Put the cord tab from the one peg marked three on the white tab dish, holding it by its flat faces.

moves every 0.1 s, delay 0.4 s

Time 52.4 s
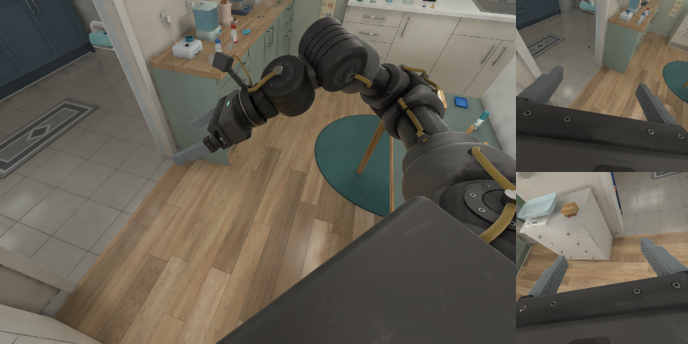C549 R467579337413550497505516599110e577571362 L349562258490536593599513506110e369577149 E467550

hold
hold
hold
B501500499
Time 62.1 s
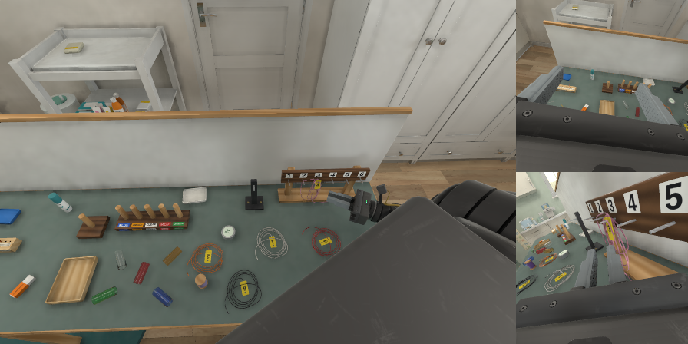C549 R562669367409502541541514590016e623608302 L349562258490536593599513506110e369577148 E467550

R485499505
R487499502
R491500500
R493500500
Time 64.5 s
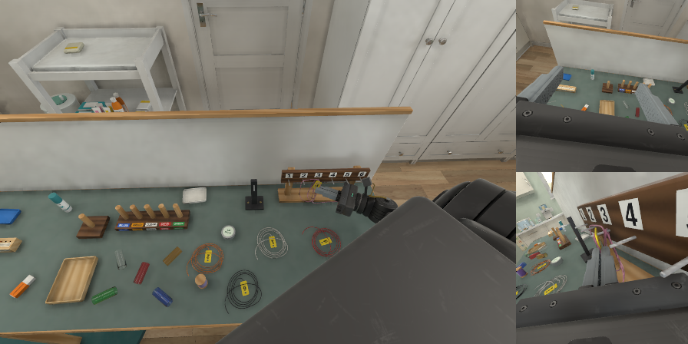C549 R553669374409502542542514590001e619610307 L349562258490536593599513506110e369577148 E467550

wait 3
R500499497
R500499492
R501498485
R501497479
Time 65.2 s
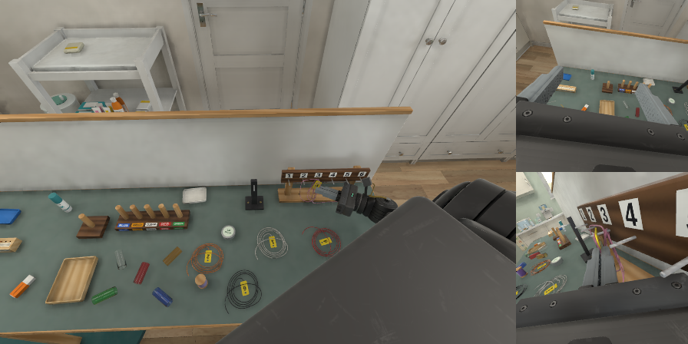C549 R553669374409502542542514590001e619610307 L349562258490536593599513506110e369577148 E467550

R501495471500499499500
R500493464499498498500
R499492455499498497500
R497489448499497497500
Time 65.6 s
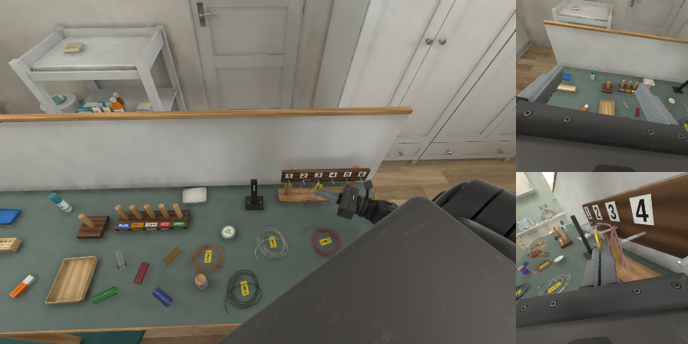C549 R553668370409502542542514590001e621609306 L349562258490536593599513506110e369577148 E467550

R494488444498497497500
R492486446498496496500
R487485446499496496500
R483484449499496496500
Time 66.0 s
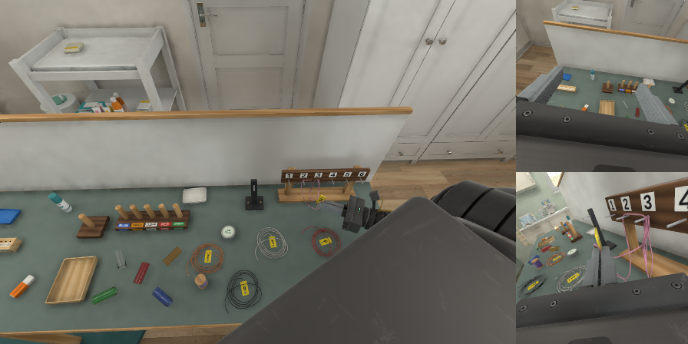C549 R553665354409505540541513590001e627602304 L349562258490536593599513506110e369577148 E467550

R477484450498496495500
R472484454498496495500
R464485460498495495500
R457486466498495495500
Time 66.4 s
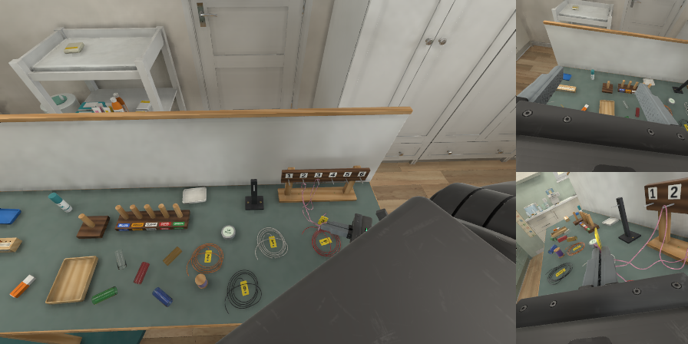C549 R549660335408511537538513592001e633591304 L349562258490536593599513506110e369577148 E467550

R452488475498495495500
R449491481498496495500
R454494490498496495500
R463496496
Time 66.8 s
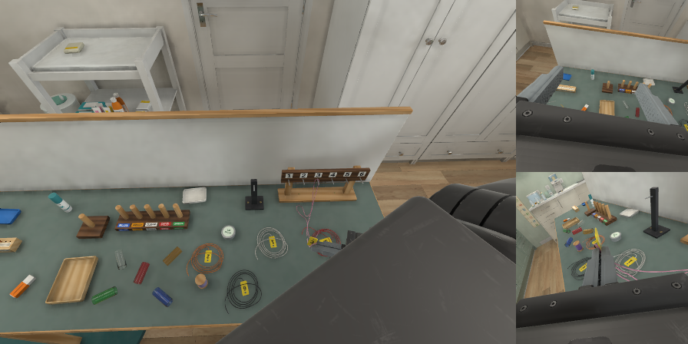C549 R536653315407519531534513593001e635587304 L349562258490536593599513506110e369577148 E467550

R478499500500498498500
hold
hold
hold
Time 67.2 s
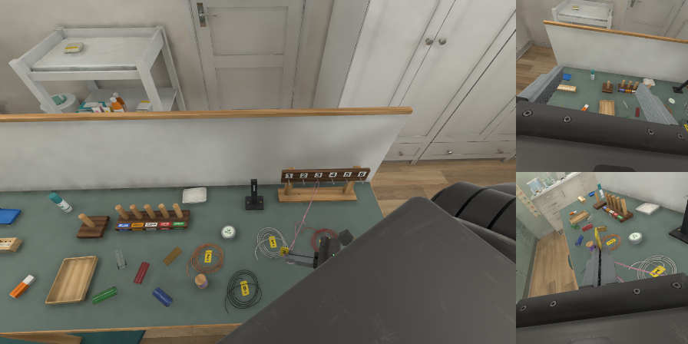C549 R517650308407527526530513595001e632594303 L349562258490536593599513506110e369577148 E467550

R500500500
hold
hold
hold
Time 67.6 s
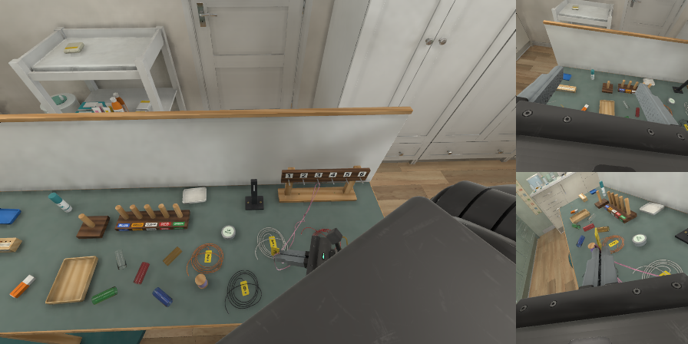C549 R513650308407527525529513595001e630598303 L349562258490536593599513506110e369577148 E467550

hold
hold
hold
hold
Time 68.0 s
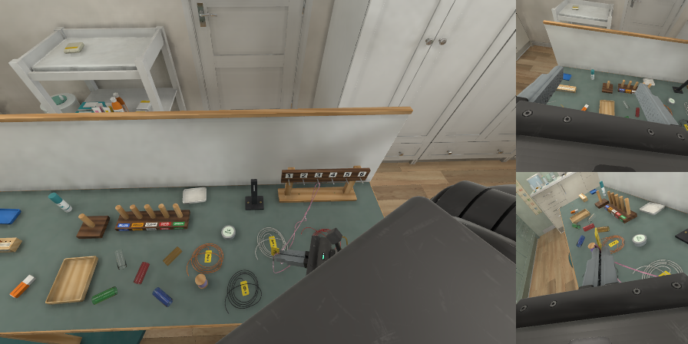C549 R513650308407527525529513595001e630598303 L349562258490536593599513506110e369577148 E467550

hold
hold
hold
hold
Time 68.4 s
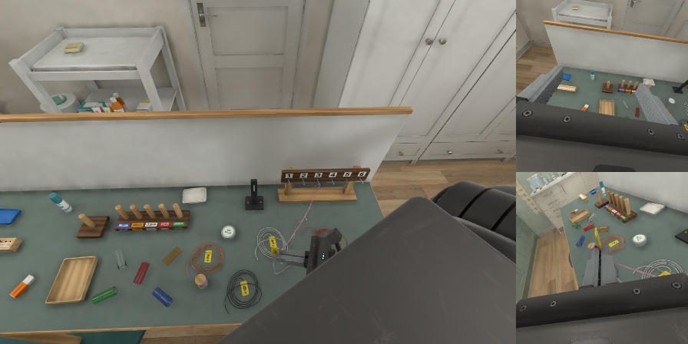C549 R513650308407527525529513595001e630598303 L349562258490536593599513506110e369577148 E467550

hold
hold
hold
hold
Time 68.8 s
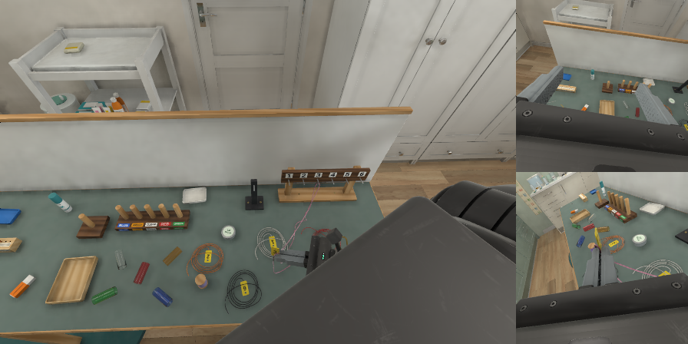C549 R513650308407527525529513595001e630598303 L349562258490536593599513506110e369577148 E467550

hold
hold
hold
hold
